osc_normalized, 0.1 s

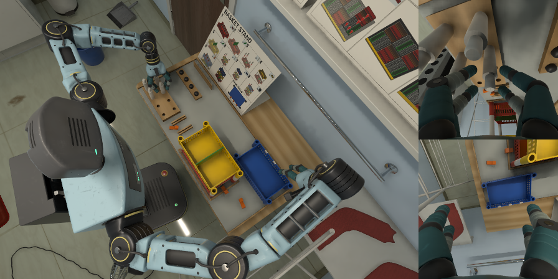R 573 -286 370, 0 0 -100, 0 100 0, 112, tips 19 -66 131, 19 66 131, -19 66 131, -19 -66 131. L 319 371 101, -3 -37 -93, 100 -9 0, 32, tips 18 24 131, 19 -24 131, -19 -24 131, -19 24 131. Base. Camera 271 -231 1066, 16 27 -95, 92 -39 4

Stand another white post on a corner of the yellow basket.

[0.000, 0.000, 0.000, 0.000, 0.000, 0.000, -1.00, 0.000, 0.000, 0.000, 0.000, 0.000, 0.000, 0.000, 0.000, 0.000, 0.000, 0.000, 0.000, 0.000, 0.000, 0.000, 0.000, 0.000, 0.000, 0.42, 0.000, 0.000, 0.000, 0.000, 0.000, 0.000, 0.000, 0.000, 0.000, 0.000, 0.000, 0.000, 0.000, 0.000, 0.000]
